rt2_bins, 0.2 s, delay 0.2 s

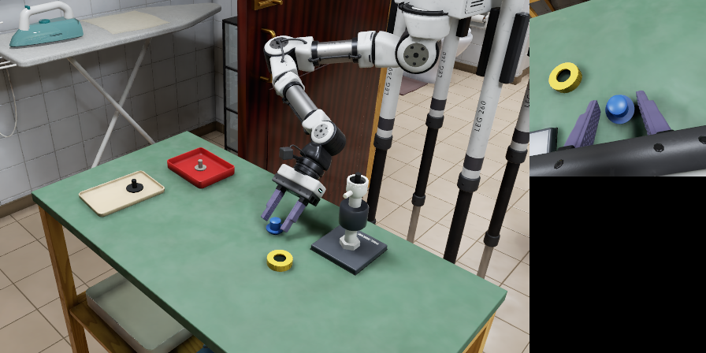R 751 58 28, 74 8 -67, 11 -99 0, 50. Base. Camera 1399 798 732, -55 -66 -51, -78 63 2

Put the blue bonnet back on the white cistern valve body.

0 128 127 128 128 128 128 254 128 128 128
